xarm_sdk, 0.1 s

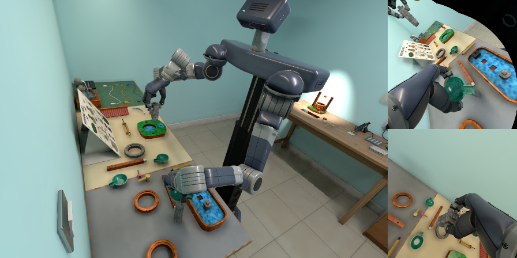R 424 -140 386, 0 -1 -100, 100 -1 0, 28, tips 16 24 124, 24 67 125, 6 67 126, -10 42 57, -22 41 52. L 452 207 200, -1 0 -100, 14 99 0, 60, tips 16 -8 124, 24 -84 126, 6 -83 126, -10 -41 58, -22 -42 52. Base. Camera 698 585 789, -48 -69 -55, -86 49 14
right.set_servo_cartesian([423.7, -140.1, 385.9, 180.0, 0.4, 89.5])
right.set_gripper_position(247)
right.move_thumb(15.7, 24.3, 124.1)
right.move_index(24.2, 67.0, 125.1)
right.move_middle(6.4, 67.4, 125.6)
right.move_ring(-9.7, 42.2, 57.5)
right.move_little(-21.7, 41.1, 52.1)
left.set_servo_cartesian([451.6, 206.8, 199.8, 179.9, -0.4, 171.8])
left.set_gripper_position(534)
left.move_thumb(15.7, -8.0, 124.4)
left.move_index(23.6, -83.6, 125.5)
left.move_middle(6.5, -83.1, 125.5)
left.move_ring(-9.9, -41.5, 57.7)
left.move_little(-21.8, -41.5, 52.5)
base.move(0.0, 0.0, 0.0)

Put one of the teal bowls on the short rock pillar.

right.set_servo_cartesian([423.6, -140.4, 386.0, 180.0, 0.4, 89.5])
right.set_gripper_position(113)
right.move_thumb(16.5, 30.3, 122.8)
right.move_index(23.7, 63.1, 124.5)
right.move_middle(6.1, 64.3, 124.7)
right.move_ring(-9.8, 41.5, 57.4)
right.move_little(-21.0, 40.3, 52.6)
left.set_servo_cartesian([421.9, 208.6, 200.0, 180.5, -0.6, 162.3])
left.set_gripper_position(405)
left.move_thumb(15.4, -15.1, 124.4)
left.move_index(23.8, -78.9, 125.5)
left.move_middle(6.4, -79.4, 125.4)
left.move_ring(-10.4, -41.0, 58.3)
left.move_little(-21.1, -40.6, 53.0)
base.move(0.0, -0.1, 0.0)
